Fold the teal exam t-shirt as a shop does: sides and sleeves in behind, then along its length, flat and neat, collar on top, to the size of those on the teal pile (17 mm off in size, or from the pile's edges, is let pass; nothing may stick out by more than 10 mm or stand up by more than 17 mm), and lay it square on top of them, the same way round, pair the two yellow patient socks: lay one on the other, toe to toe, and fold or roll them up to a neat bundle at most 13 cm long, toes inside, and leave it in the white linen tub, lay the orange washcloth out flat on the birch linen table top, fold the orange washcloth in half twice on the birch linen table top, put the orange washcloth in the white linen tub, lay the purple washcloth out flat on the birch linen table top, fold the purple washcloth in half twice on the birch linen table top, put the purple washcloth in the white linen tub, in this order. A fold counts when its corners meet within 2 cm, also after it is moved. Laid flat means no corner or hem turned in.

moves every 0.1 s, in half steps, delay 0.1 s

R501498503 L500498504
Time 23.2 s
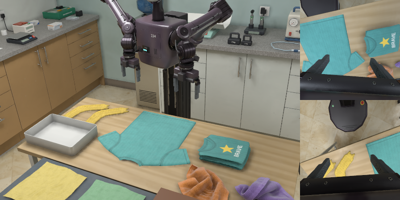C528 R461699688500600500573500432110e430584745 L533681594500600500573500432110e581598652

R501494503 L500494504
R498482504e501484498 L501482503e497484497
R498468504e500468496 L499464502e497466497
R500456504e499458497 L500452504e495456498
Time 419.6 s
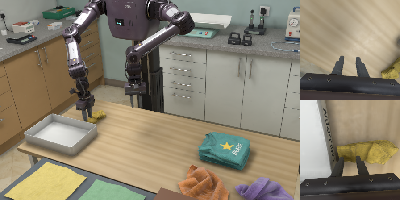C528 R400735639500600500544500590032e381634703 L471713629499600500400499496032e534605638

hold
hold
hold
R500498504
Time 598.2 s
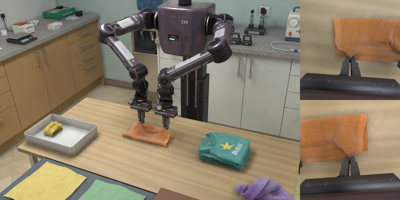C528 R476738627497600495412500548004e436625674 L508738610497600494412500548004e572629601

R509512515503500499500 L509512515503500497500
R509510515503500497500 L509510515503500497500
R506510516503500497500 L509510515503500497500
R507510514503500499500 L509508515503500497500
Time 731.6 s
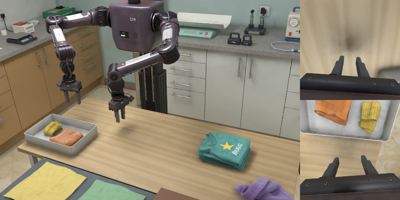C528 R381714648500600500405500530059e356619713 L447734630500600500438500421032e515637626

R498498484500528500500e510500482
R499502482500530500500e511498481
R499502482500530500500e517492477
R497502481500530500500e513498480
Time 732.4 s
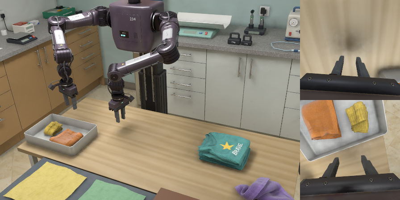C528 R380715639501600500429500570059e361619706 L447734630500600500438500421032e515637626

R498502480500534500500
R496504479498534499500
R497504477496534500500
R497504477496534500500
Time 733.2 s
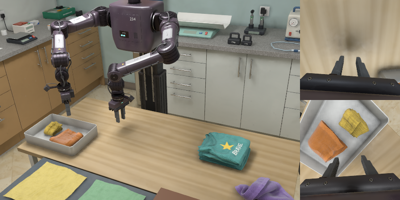C528 R378717628499600495474505596059e366624701 L447734630500600500438500421032e515637626

R498508475493534501500
R497508477494532499500
R498510480494532499500
R497510481493532501500
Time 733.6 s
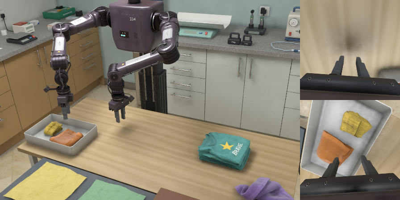C528 R377719622498600491499509600059e368627698 L447734630500600500438500421032e515637626

R498512484493530501500
R497512486494528499500
R499514488496526500500
R498514490496526500500
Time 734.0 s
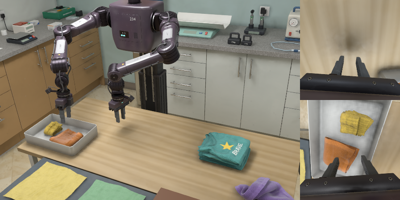C528 R376723617495599487522514597059e371630697 L447734630500600500438500421032e515637626

R499514493494526499500
R499516497496522500500
R499528502497518501500
R500538500496514500500
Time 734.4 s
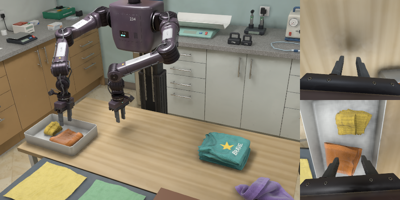C528 R376727616492599485539517591059e372634696 L447734630500600500438500421032e515637626

R499544502496510498500
R499542502498508499500
R501526503500506500500
hold
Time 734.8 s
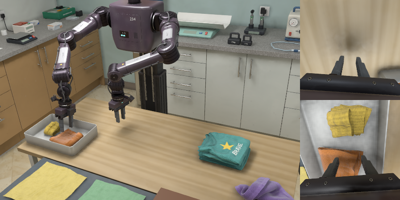C528 R375736615492598484546518587059e375639695 L447734630500600500438500421032e515637626

hold
hold
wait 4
R500496504
hold
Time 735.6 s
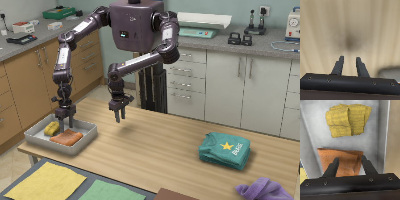C528 R375736615491598484547518587059e376640695 L447734630500600500438500421032e515637626

hold
hold
R500504504
R501510503
R501514503
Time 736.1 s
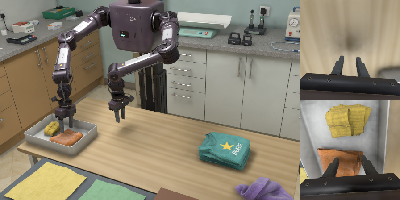C528 R375737615491598484547518587059e376640695 L447734630500600500438500421032e515637626

R501514503498498499500
R501512503
R501510503
hold
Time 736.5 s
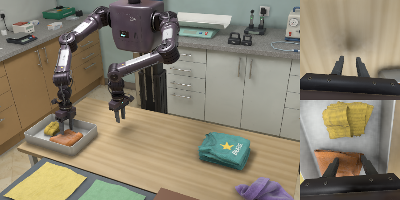C528 R375740615492598484546518587059e377642695 L447734630500600500438500421032e515637626

R501500503
hold
hold
hold
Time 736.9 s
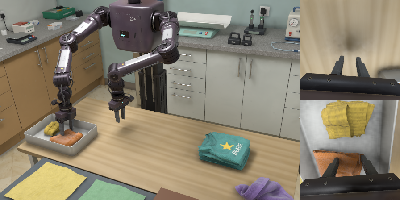C528 R375741615492598484546518587059e377642695 L447734630500600500438500421032e515637626

hold
R501500503
R501502503
R503502503
R503502503
hold
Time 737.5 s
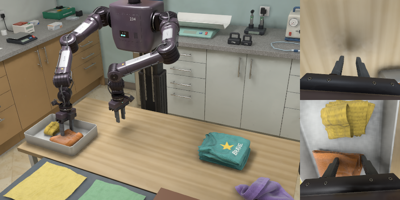C528 R375742615492598484546518587059e378643695 L447734630500600500438500421032e515637626

R500502504
hold
hold
R501500503
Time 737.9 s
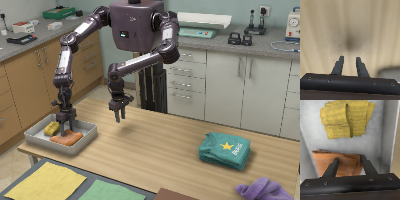C528 R375742615492598484546518587059e378643695 L447734630500600500438500421032e515637626

hold
hold
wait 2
R502500505499500502495
R503500508
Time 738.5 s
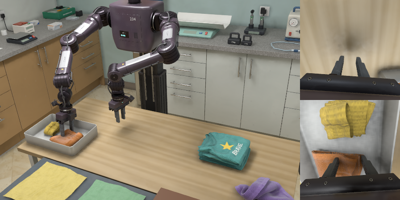C528 R375742615492598484546518587059e378643694 L447734630500600500438500421032e515637626

R503500508497502501500
R503500508497502503500
R503500508497500503495
R502500510
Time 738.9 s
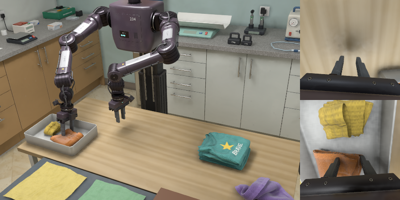C528 R375742616490598482546521586050e376643696 L447734630500600500438500421032e515637626

R501500507500500500497
R502500505500500500500
hold
hold
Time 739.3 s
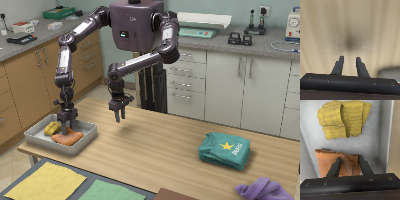C528 R375742616489598481546522586047e375643697 L447734630500600500438500421032e515637626

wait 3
R501490503
R501478503
R501468503
R498464504
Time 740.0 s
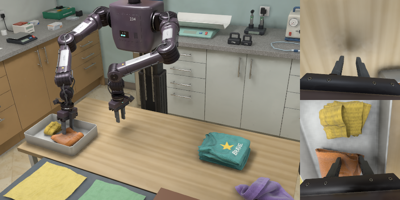C528 R376740616490598481546522586047e374642697 L447734630500600500438500421032e515637626

R492464508
R490466509
R487470510501500498500
R487476510
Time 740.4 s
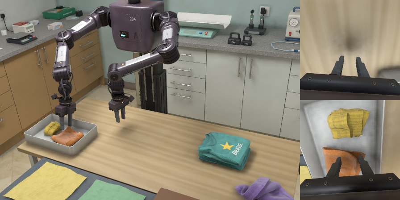C528 R374733617489598481546522586047e370639699 L447734630500600500438500421032e515637626

R491486505
hold
hold
hold
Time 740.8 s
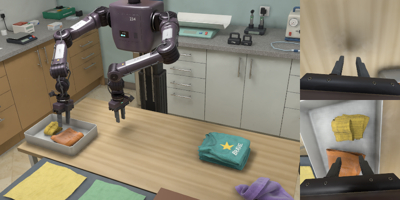C528 R372730618490598482547521586047e369637700 L447734630500600500438500421032e515637626

hold
R488494508497500497500
R473490512494500493500
R463486514492500492500
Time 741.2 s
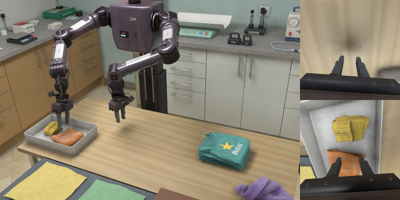C528 R370729618492598480547521586047e368637701 L447734630500600500438500421032e515637626

R459484515491500490500
R456484516491500490500
R456484516491500490500
R463486514493500491500e483494523
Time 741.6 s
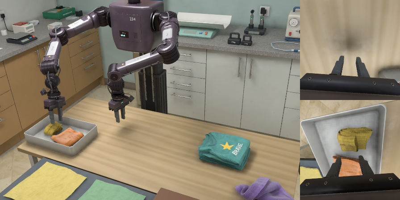C528 R361727621499597474548523584047e361636709 L447734630500600500438500421032e515637626

R471488511494500493500e489492515
R486492507
R496496505498500499500
hold
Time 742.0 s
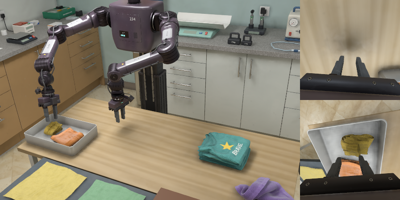C528 R355725623503596471549524584047e357635714 L447734630500600500438500421032e515637626

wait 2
R504498502
hold
R504498502
R504498500
hold
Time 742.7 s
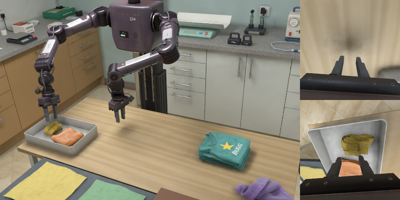C528 R355725623503596471549524584047e357635715 L447734630500600500438500421032e515637626

hold
R503498503
hold
R506488507500498500503 L507486499500502500495
R514468513500496500500 L515464491500504500500
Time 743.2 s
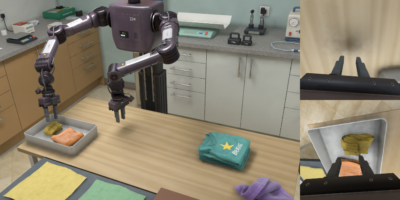C528 R356725623503596471549524584047e357635714 L447734630500600500438500421032e515637626

R523450517500494500500 L524446484500508500500e523464493
R528442521500492500500 L532436481500510500500e527454492
R535450524500490500500 L534442478498510504500
R542464525497488501500 L538458473497512507495
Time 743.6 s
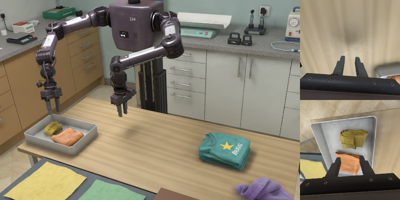C528 R361714626505595471545524586050e354631719 L452722626500600500434500425027e521630624

R548480525492484503500 L541472466493516512500
R552490527486480507500 L543480462488518517500
R557494529483478508500 L545484463486518522500
R562494529483478508500 L547486462485520524500
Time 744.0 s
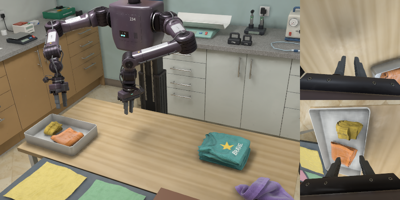C528 R371710632505593464532532589050e351630726 L461716618488599494426487434022e537626626

R566494529481478509500e490500533 L549486458485520524500
R570496529481476509500 L550488456485520524497
R572496529482476507500 L551490457485520524500
R575496528483478508500 L551490457483520523500
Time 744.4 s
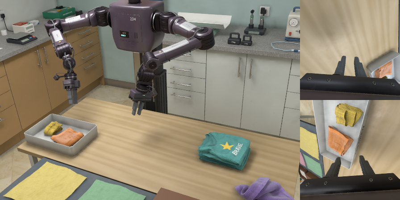C528 R386709638506588453513546588050e348630735 L472714608469594486421466449022e559625635

R575496528483478508500 L551490459483520523500
R575496528484480506500 L550492461486518522500
R573498528484482506500 L547492462489516521500
R570498524486482507500 L544494465489516519500
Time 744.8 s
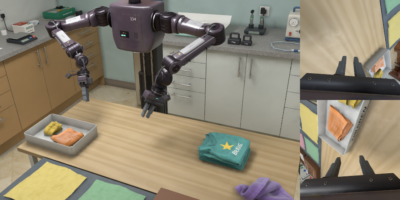C528 R403709644510582443497557582050e348633739 L483712599451585482422448465019e575625648

R565498522489484506500 L540494469488514517500
R557498520489486504500 L535496474490512513500
R538498517492490503500 L525496483493508510500
R516498509 L509498493
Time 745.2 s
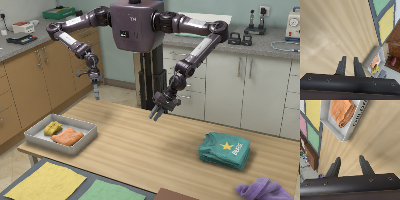C528 R417708648513577438485563576050e348636738 L491711591439577481426437477019e580624655

hold
L497498503
hold
hold
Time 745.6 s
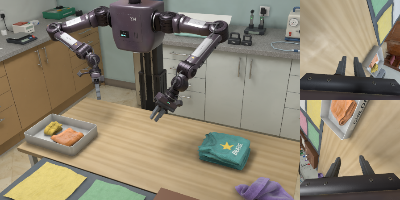C528 R417708648513577437484564575050e348637738 L492711591438577482427436478019e580624655

hold
R498498504 L498496504
R497500503
R497500503e499494497
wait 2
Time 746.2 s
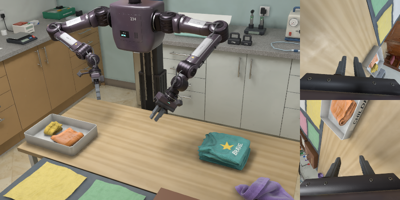C528 R417709648513577437484564575050e348636738 L492711591438577481427436477019e580624655

hold
B501503500
B502508500
B502515500
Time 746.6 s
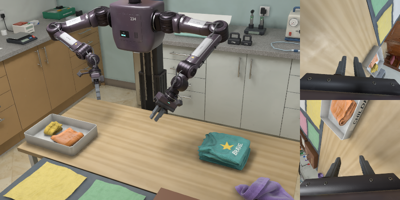C528 R417709648513577437484564575050e349636738 L492711591438577481427436477019e581624655

B503521500
B505526500
B506531500
B506536500
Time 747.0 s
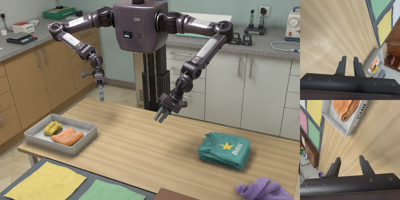C528 R424708643513577437484564575050e355636732 L499711586439577481427436478019e587624649

B507541500
B508545500
B509549500
B510552501
